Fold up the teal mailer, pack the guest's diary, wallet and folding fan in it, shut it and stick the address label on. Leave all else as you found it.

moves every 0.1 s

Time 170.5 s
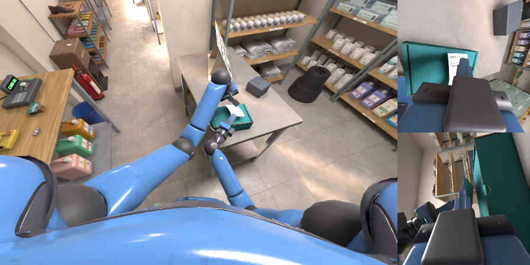C558 R547640364556500583500600500000e550655246 L544633387539583539587453515000e483622305

L509499501502497501500
L506500500
hold
hold
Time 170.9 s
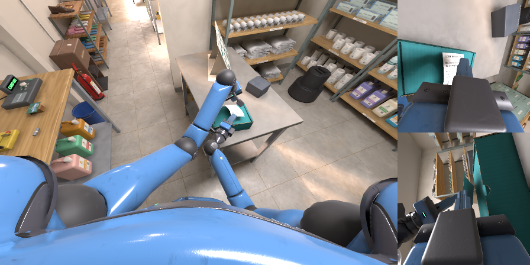C558 R547641364556500583500600500000e549655246 L547633387537583541587453516000e485622304

L499500500
hold
hold
R501499500
hold
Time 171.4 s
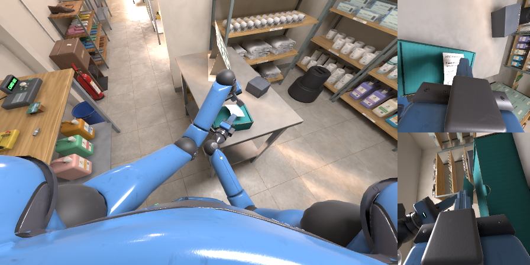C558 R547640364556500583500600500000e550655246 L546633387537583541587453516000e485622304

hold
hold
R499508500 L498514502
R498515501 L497527504
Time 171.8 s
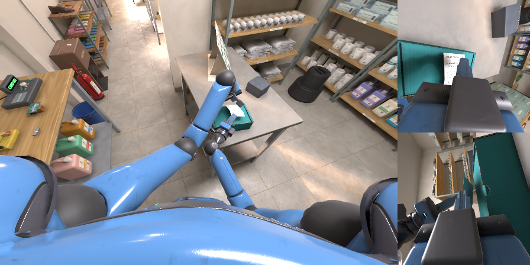C558 R547642364556500583500600500000e550655246 L546635388537583541587453516000e485622304

R499514500 L498530503
R500510498 L500526501
L500521500
L500514500
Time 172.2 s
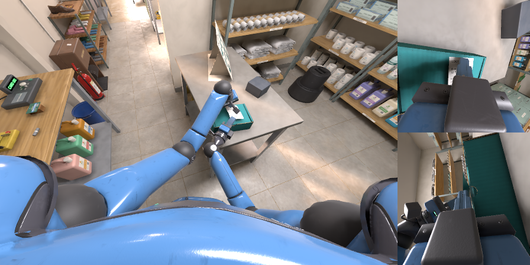C558 R546646364556500583500600500000e550655245 L546646388537583541587453516000e483626302

L500508500
L500505500
hold
R500500500500501500514
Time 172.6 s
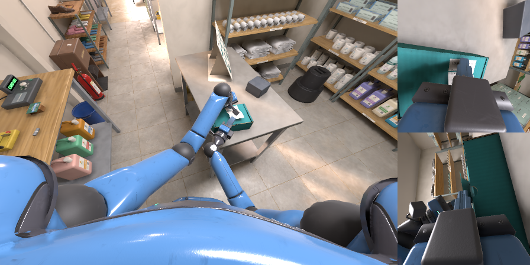C558 R546646364556500583500600500000e550655245 L546649388537583542587453516000e482627301

R500498500
R500497500
R500496499
R500496497
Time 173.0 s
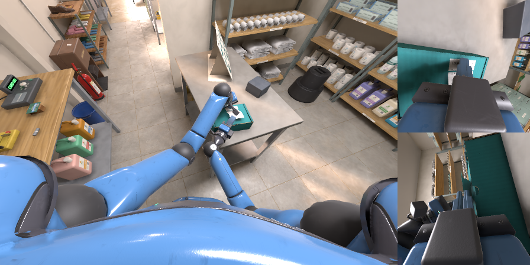C558 R546645364557500582500600500012e550655246 L546649388537583541587453516000e482627301

R498498490
R496498479 L499501500
R493498465 L500497498
R492497459 L501492493
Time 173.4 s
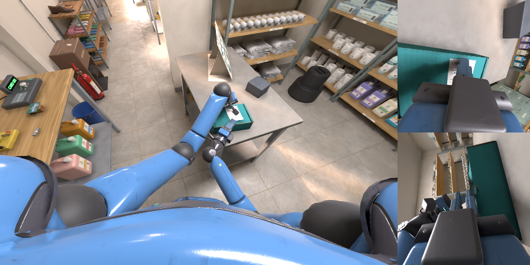C558 R545644355557500582500600500014e553655239 L546648388537583541587453516000e482627301

R499495470 L503491483
R508494481 L504497475
R511497474 L504506482
R510499462 L502511493
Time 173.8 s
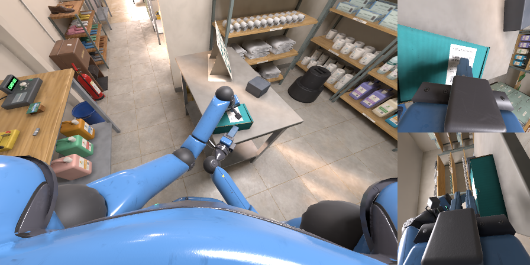C558 R546643342557500582500600500014e560655230 L547647380537583542587453516000e482630297

R506499472 L500508498
L500501499
L500496498
L501491495
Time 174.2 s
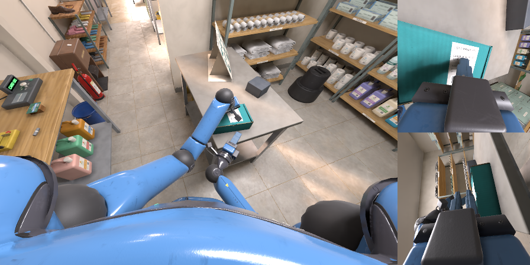C558 R548642335557500582500600500014e564654226 L547649380537583542587453516000e482631296

L504491484
R500500499 L505497474
L504506479
L501512492
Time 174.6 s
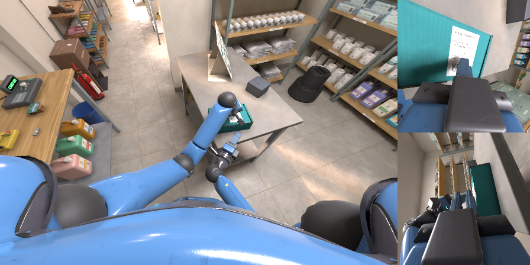C558 R548642335557500582500600500014e564654226 L549647371537583542587453516000e482634292

L500509499
L500502501
L500492501
L500484501
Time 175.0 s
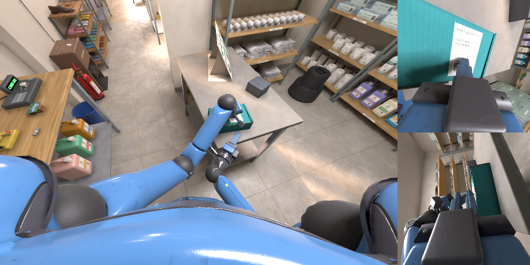C558 R548642335557500582500600500014e564654226 L549648371537583541587453516000e482635291

L500487500
hold
hold
hold
R509488499500500500530 L487479497500500500540
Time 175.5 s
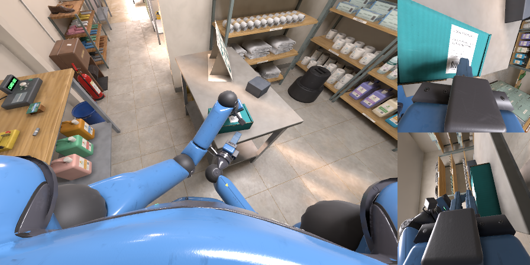C558 R548642335557500582500600500014e564654226 L549645371537583541587453516000e483634292

R519477499 L472461492500500500540
R527478498 L459464488500500500540
R530486497 L451476487500500500540
R519493498 L447483486500500500538
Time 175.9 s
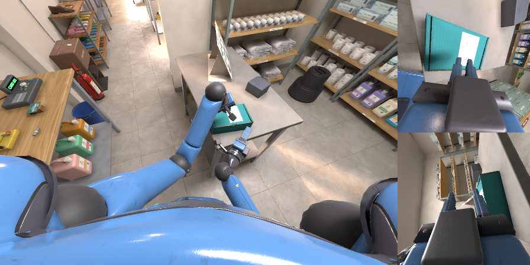C558 R559634335557500582500600500044e565652220 L532631366537583542587453516021e477636293

L449487487
R500500500 L468493492
L489498497
L499500500
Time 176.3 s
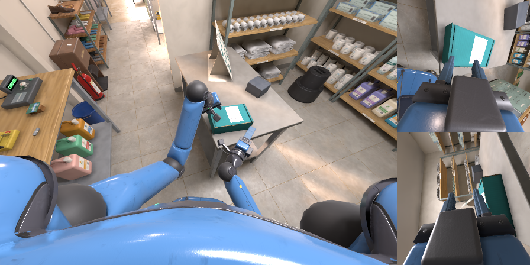C558 R560634334557500582500600500044e565652218 L519627362538583542587453516044e471639292

hold
L500500500
hold
hold
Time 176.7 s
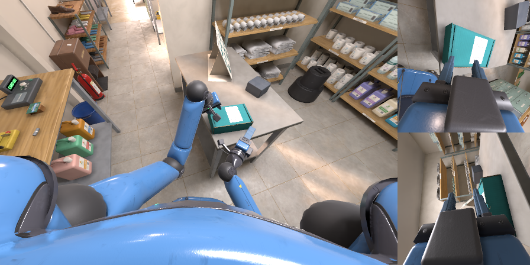C558 R560634334557500582500600500044e565652218 L518627363537583542587453516044e471639292

L499499500
hold
L500499500
hold
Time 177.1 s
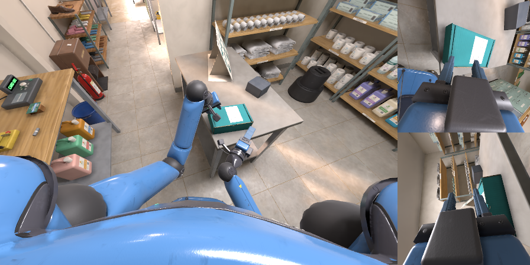C558 R560634334557500582500600500044e565652218 L518627363537583542587453516044e471639292

hold
hold
hold
hold
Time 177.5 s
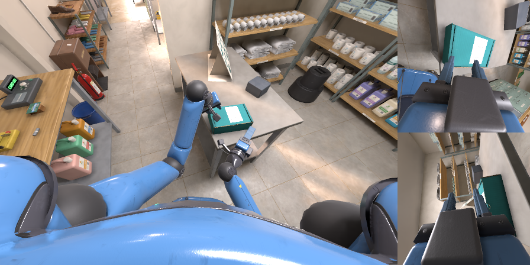C558 R560634334557500582500600500044e565652218 L518627363537583542587453516044e471638292

hold
hold
hold
hold
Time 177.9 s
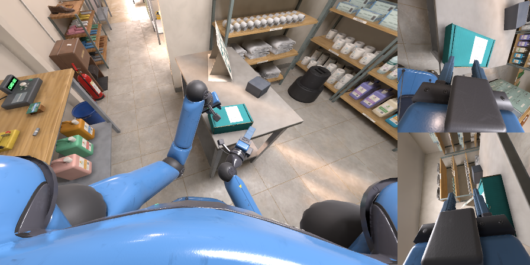C558 R560634334557500582500600500044e565652218 L518627363537583542587453516044e471638292

done
